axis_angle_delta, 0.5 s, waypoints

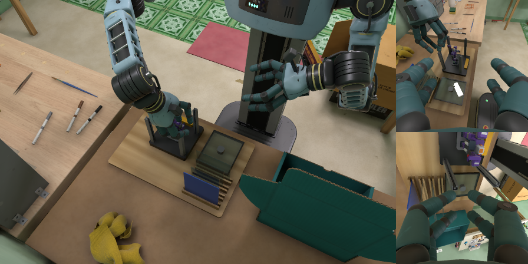R 504 -86 192, -31 28 -91, -95 -13 28, 16, tips 18 -16 131, 19 16 131, -19 16 131, -19 -16 131. L 378 59 286, 19 -86 -47, -98 -21 0, 83, tips 19 50 131, 19 -50 131, -19 -50 131, -19 50 131. Base. Camera 884 183 870, -47 -27 -84, -46 89 -3

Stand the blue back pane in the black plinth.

right position: 2.5 2.7 -0.5; rotation: 0.41 -0.43 0.80 44.9; thumb: 0.0 0.1 0.0; index: 0.0 0.0 0.0; middle: 0.0 0.0 0.0; ring: 0.0 0.0 0.0
left position: 0.0 0.0 0.0; gripper: 8.4; thumb: 0.0 0.0 0.0; index: 0.0 -0.1 0.0; middle: 0.0 -0.1 0.0; ring: 0.0 0.1 0.0
base: 0.0 0.0 0.0
